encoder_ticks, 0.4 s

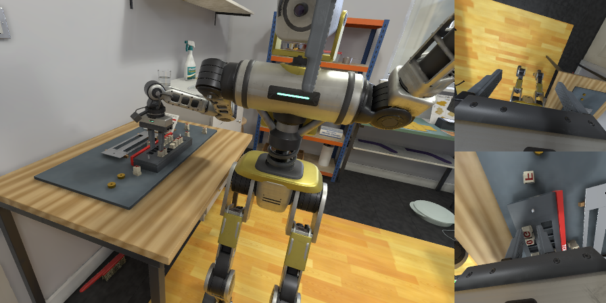R joints -59 3 81 136 -117 107 -42, -12 -459 92, 0 0 -100, -3 -100 0, 28. L joints 141 11 -121 63 141 -101 42, 458 83 464, 0 0 -100, 0 -100 0, 110. Torso joints 406. Base. Camera 698 18 491, -87 -24 -43, -31 95 9
1379,2078,2974,3593,716,3268,1574,28,3657,2175,675,2762,3657,904,2530,110,406,0,0,2048

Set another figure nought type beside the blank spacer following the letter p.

1442,2309,2921,3449,709,3294,1777,30,3657,2174,675,2761,3658,903,2529,110,406,0,0,2048
